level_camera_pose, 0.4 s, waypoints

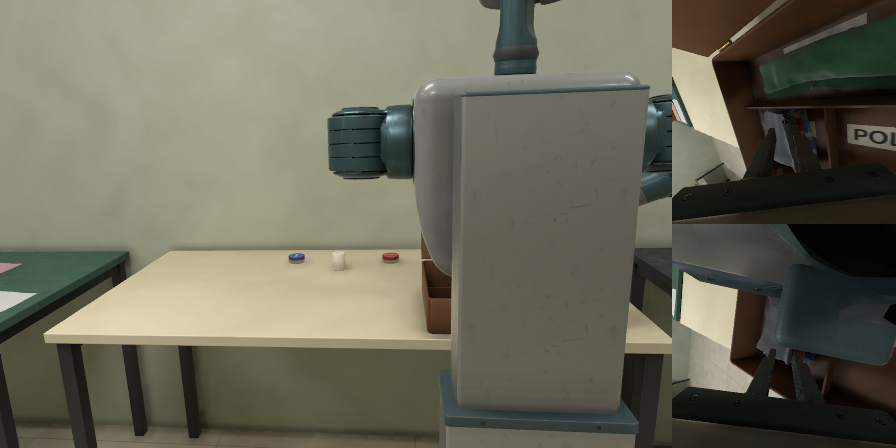R 341 463 1148, -60 79 16, 79 61 -7, 30. L 353 463 1236, -62 78 1, 77 62 -13, 30. Base. Camera 535, -1 23 97, 100 4 0
R585616537440579516579561493030 L588616559438578501577562487030 B500500500

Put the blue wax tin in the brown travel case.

R594604536448584514584553492030 L597604558446584500583554487030
